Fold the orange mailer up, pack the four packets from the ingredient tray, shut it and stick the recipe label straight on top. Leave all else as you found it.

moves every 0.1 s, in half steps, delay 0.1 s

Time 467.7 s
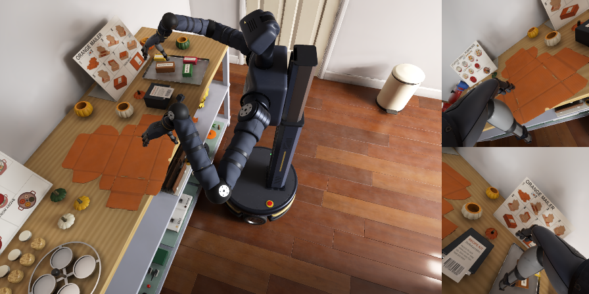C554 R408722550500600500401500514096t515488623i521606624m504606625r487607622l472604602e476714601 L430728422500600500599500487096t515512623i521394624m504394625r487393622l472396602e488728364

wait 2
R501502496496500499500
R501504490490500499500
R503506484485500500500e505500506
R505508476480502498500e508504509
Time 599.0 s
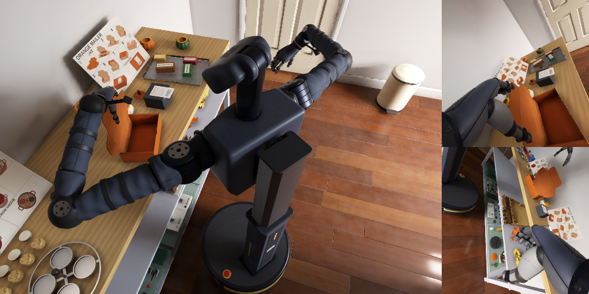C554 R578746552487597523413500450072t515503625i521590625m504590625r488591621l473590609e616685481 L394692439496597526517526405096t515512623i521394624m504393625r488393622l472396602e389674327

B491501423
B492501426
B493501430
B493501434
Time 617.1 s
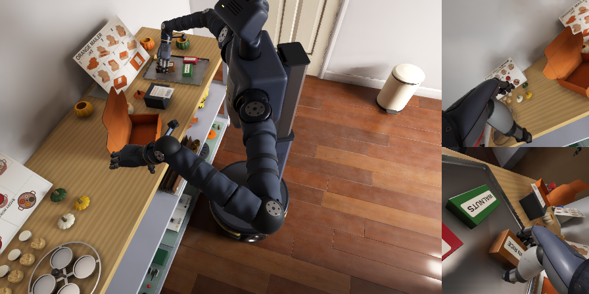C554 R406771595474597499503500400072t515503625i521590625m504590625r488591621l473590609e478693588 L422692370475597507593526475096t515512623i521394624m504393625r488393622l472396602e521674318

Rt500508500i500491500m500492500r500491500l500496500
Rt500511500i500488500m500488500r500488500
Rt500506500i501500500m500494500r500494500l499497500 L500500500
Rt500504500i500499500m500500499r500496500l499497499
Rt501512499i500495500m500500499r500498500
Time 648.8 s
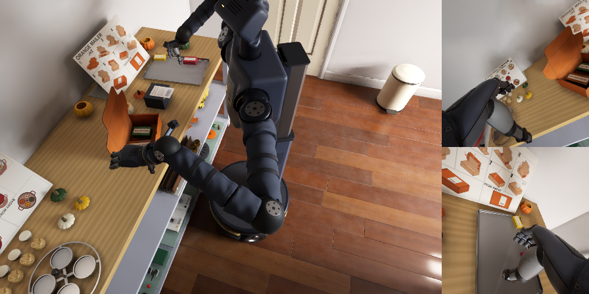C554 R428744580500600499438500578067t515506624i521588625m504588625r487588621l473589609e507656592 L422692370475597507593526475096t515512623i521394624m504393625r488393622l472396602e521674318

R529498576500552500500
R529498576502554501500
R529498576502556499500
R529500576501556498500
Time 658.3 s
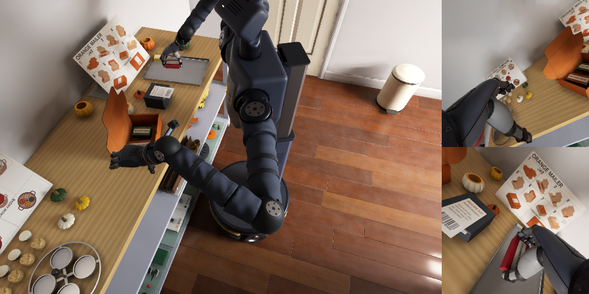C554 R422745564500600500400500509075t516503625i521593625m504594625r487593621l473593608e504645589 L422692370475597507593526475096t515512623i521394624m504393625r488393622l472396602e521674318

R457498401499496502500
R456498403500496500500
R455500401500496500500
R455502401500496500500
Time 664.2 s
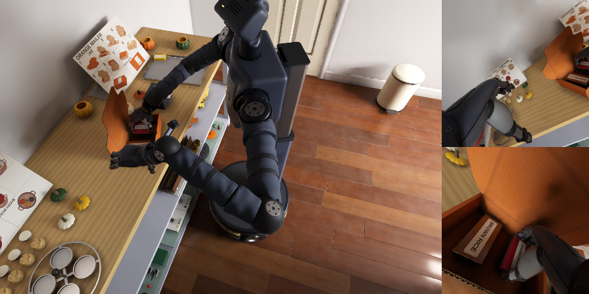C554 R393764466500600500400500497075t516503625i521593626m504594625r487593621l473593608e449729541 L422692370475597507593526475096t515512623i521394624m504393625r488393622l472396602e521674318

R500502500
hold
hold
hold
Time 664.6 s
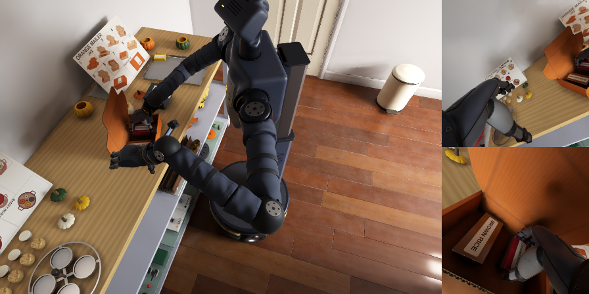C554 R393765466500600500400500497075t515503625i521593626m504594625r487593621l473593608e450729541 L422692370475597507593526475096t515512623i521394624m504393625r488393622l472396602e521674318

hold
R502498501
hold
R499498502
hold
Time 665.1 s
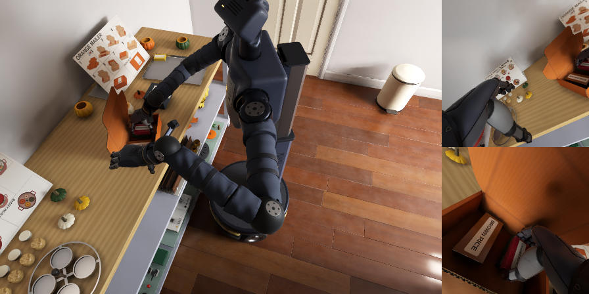C554 R393765466500600500400500497075t515503625i521593626m504594625r487593621l473593608e450729541 L422692370475597507593526475096t515512623i521394624m504393625r488393622l472396602e521674318

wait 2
Rt499515500i500492501m500497500r500497500
Rt500505500i500497500m500499500r500499500
Rt500499500i500501500m500501500r500501500l500501500
Rt500498500i500502500m500502500r500502500l500502499
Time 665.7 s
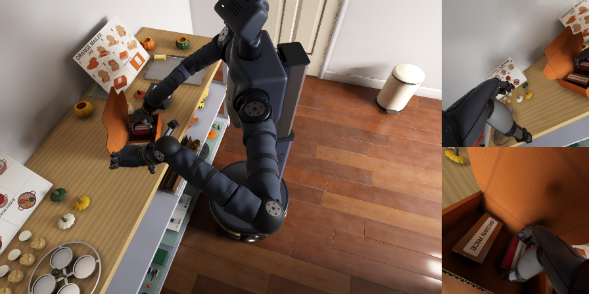C554 R393765466500600500400500497077t515502625i521593626m504594625r487593621l473593608e450729541 L422692370475597507593526475096t515512623i521394624m504393625r488393622l472396602e521674318

Rt500497500i500503500m500504500r500504500l500503499
Rt500497500i500504500m500504500r500504500l500504498
Rt500497500m500504500r500506500l499507497
Rt500496500i500502500
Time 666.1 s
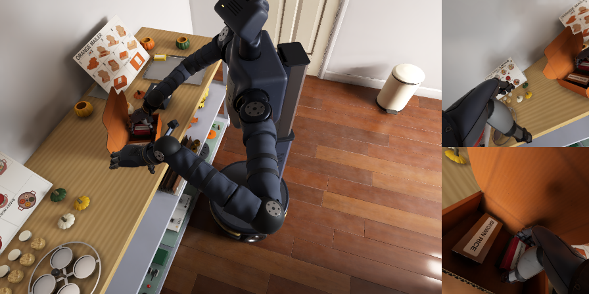C554 R393765466500600500400500497085t515498625i521598626m504598625r487598621l473594607e450729541 L422692370475597507593526475096t515512623i521394624m504393625r488393622l472396602e521674318

R500496500i500501500
R500478500t500497500l500502499
R500452500
R500418500e471470498
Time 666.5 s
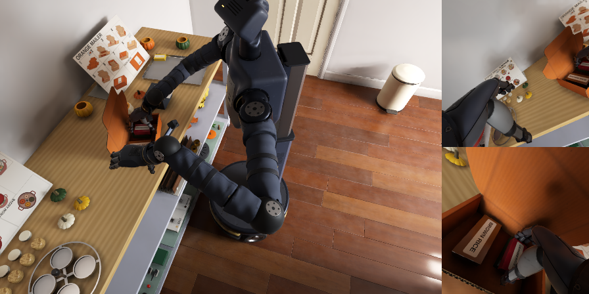C554 R393761466500600500400500497091t515494625i521600626m504600625r487601621l472600605e449729541 L422692370475597507593526475096t515512623i521394624m504393625r488393622l472396602e521674318

R501398502
R502428515
R505474533
R506496569
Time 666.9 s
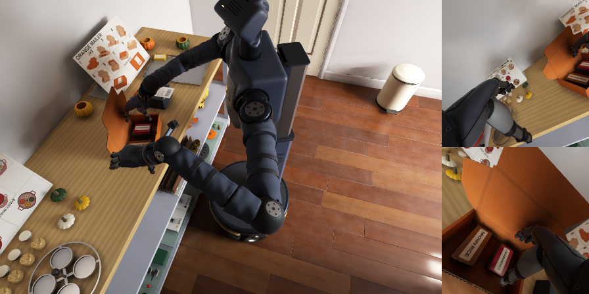C554 R393744468500600500400500497091t515494625i521600626m504600625r487601621l472600605e444722541 L422692369475597507593526475096t515512623i521394624m504393625r488393622l472396602e521674318

R507500600
R509500624498502499500
R512500635e572456616
R510500633500502500500e576442608
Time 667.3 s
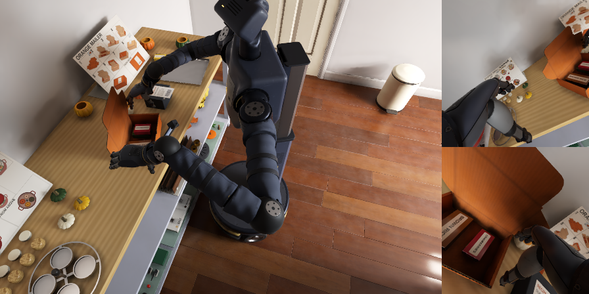C554 R395744492500600499400500498091t515494625i521600626m504600625r487601621l472600605e453719559 L422692370475597507593526475096t515512623i521394624m504393625r488393622l472396602e521674318

R506500625e578436594
R505500616e573432576
R503500609501502498500e566428564
R499500608
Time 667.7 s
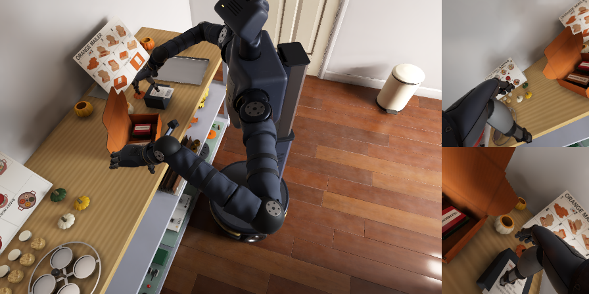C554 R396744519500600500400500499091t515494625i521600626m504600625r487601621l472600605e471705581 L422692370475597507593526475096t515512623i521394624m504393625r488393622l472396602e521674318

R498500610500502500500
R499502608
R497502608500502500500
R495500607
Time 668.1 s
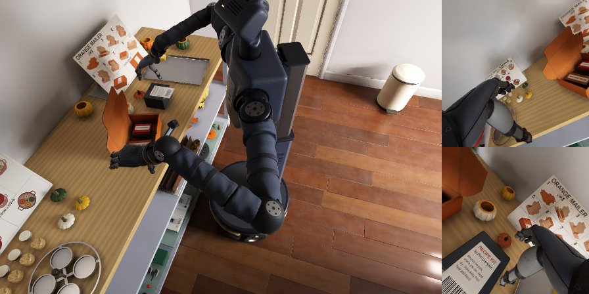C554 R396745543500600500400500500091t515494625i521600626m504600625r487601621l472600605e483687591 L422692370475597507593526475096t515512623i521394624m504393625r488393622l472396602e521674318

R495500607500502500500
R497502608
R497502608502502501500
R497500608502504501500
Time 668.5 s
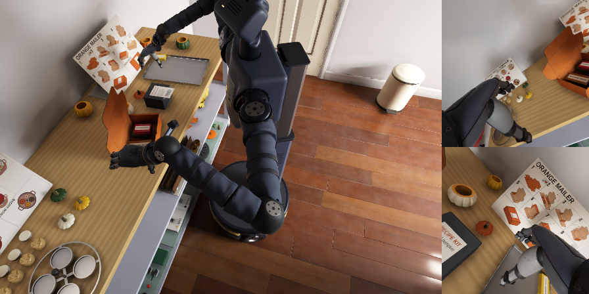C554 R395745568500600500400500501091t515494625i521600626m504600625r487601621l472600605e490672593 L422692370475597507593526475096t515512623i521394624m504393625r488393622l472396602e521674318

R499500608
R497500608
R497502606500502500500
R497502606
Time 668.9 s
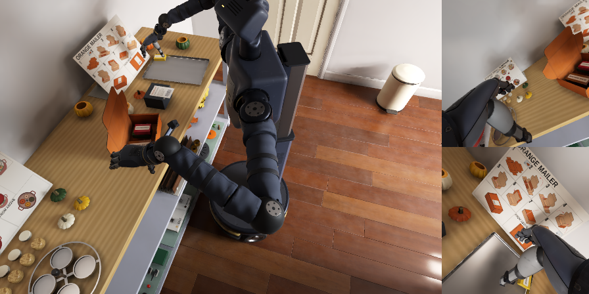C554 R394745592500600500400500503091t515494625i521600626m504600625r487601621l472600605e492667593 L422692370475597507593526475096t515512623i521394624m504393625r488393622l472396602e521674318

R499502608
R499500608
R498500598502502501500
R499502558
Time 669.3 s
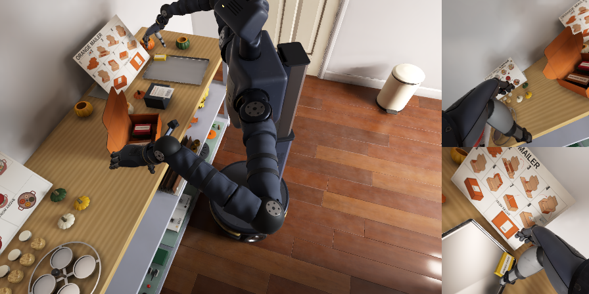C554 R393745616500600499400500504091t515494625i521600626m504600625r487601621l472600605e490673593 L422692370475597507593526475096t515512623i521394624m504393625r488393622l472396602e521674318

R501502519
hold
hold
R500498500500500500500
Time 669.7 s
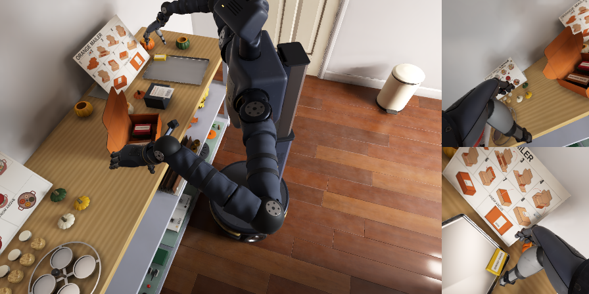C554 R393745620500600500400500504091t515494625i521600626m504600625r487601621l472600605e488677593 L422692370475597507593526475096t515512623i521394624m504393625r488393622l472396602e521674318

R500500500
hold
hold
hold
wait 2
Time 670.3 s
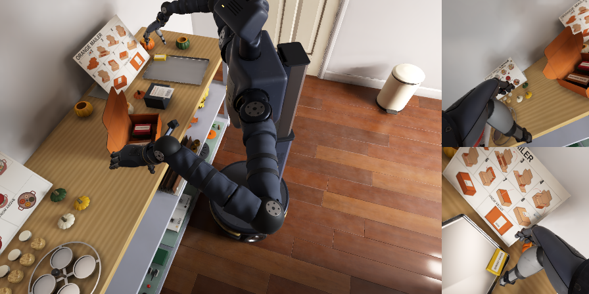C554 R393745620500600500400500504091t515494625i521600626m504600625r487601621l472600605e488677593 L422692370475597507593526475096t515512623i521394624m504393625r488393622l472396602e521674318

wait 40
R503532503500500506500t500504500i500497500m500497500r500496500l500497501
R505562506500500513500
R507568506501500511500t500501500i500499500m500499500
R505558506502500509500t500508501i500496501m500497500
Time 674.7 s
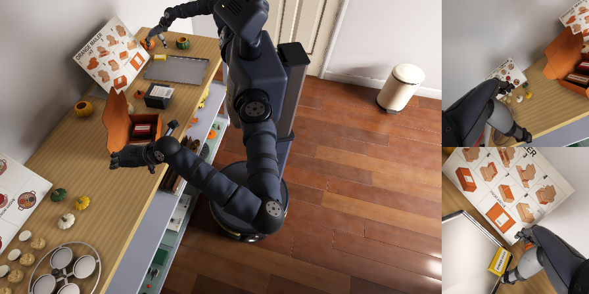C554 R393754621494600500400494504085t515497625i521597626m504597625r487598621l472597606e488679593 L422692370475597507593526475096t515512623i521394624m504393625r488393622l472396602e521674318

R501552502t500502500i500499500m500499500
R500544500t500510501i500495501m500497500
R499536498t500496499i500502499m500501500
R500528500i500502499m500501500
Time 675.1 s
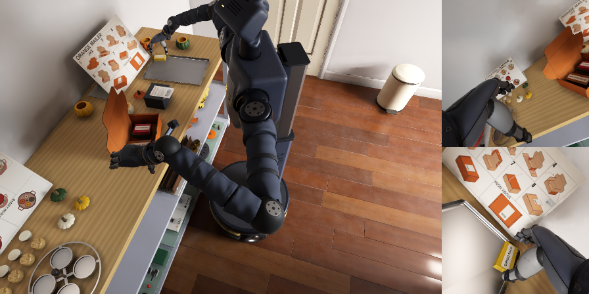C554 R394765622491600500400491504076t515504626i521593626m504595625r487597621l472597606e487685592 L422692370475597507593526475096t515512623i521394624m504393625r488393622l472396602e521674318

R502520501
R502514501
R504508499
R509502498
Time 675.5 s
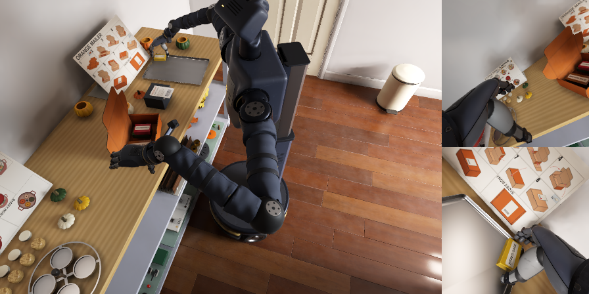C554 R394769622491600500400491504084t515498625i521596625m504596625r487597621l472597606e486689591 L422692370475597507593526475096t515512623i521394624m504393625r488393622l472396602e521674318

R511500497
R512500493
R516500490
R517498491
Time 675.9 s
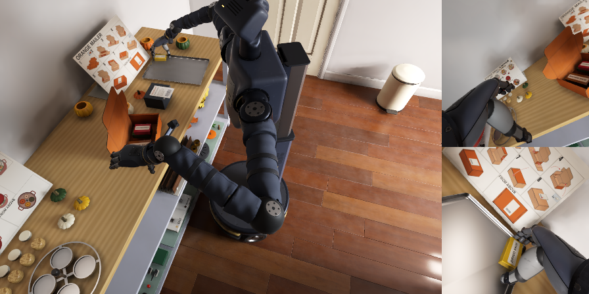C554 R396770621491600501400491504084t515498625i521596625m504597625r487597621l472597606e487686592 L422692370475597507593526475096t515512623i521394624m504393625r488393622l472396602e521674318

R517498491
R517500491
R515500492
R510500495
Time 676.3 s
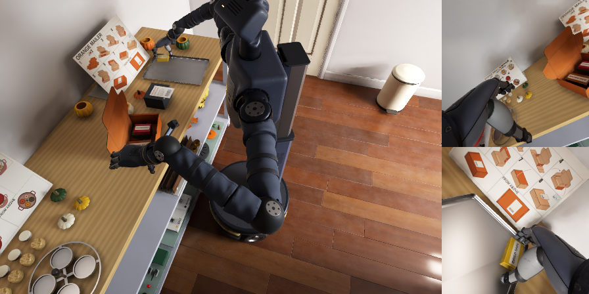C554 R400769619491600501400491504084t515498625i521596625m504597625r487597621l472597606e489681593 L422692370475597507593526475096t515512623i521394624m504393625r488393622l472396602e521674318

hold
hold
R496500499
R491502495
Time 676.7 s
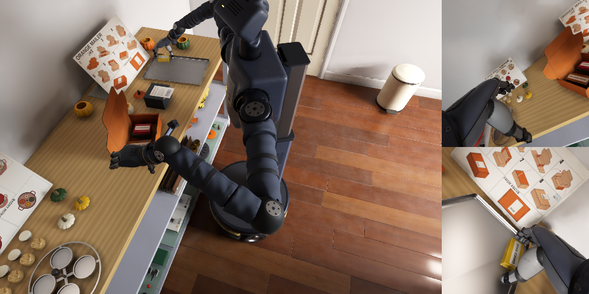C554 R401769618492600501400491504084t515498625i521596625m504597625r487597621l472597606e489679593 L422692370475597507593526475096t515512623i521394624m504393625r488393622l472396602e521674318

R490504493499498496500
R493506494499500489500
R495508496499500489500
R496508501498500491500
